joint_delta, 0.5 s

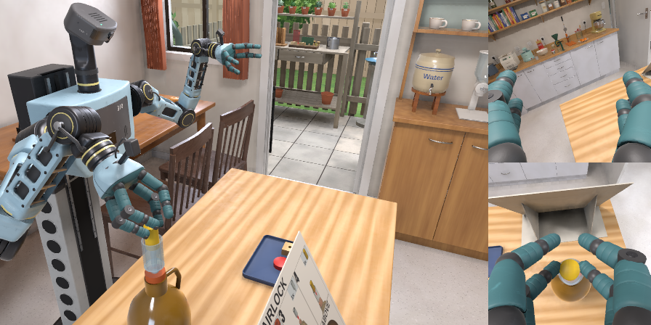R joints 29 62 16 115 53 -99 112, 503 -469 1143, 73 -18 -65, -24 -97 0, 18, tips 19 -17 131, 19 17 131, -19 18 131, -19 -18 131. L joints 19 52 44 125 -95 76 -109, 447 376 1278, 92 -37 -7, -38 -87 -32, 112, tips 19 66 131, 19 -66 131, -19 -66 131, -19 66 131. Torso joints 656. Base. Camera 780 -949 1517, -22 87 -43, 97 26 3

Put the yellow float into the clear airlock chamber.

R462484524512485508494501t500500500i500501500m500491497r500509497 B500500500
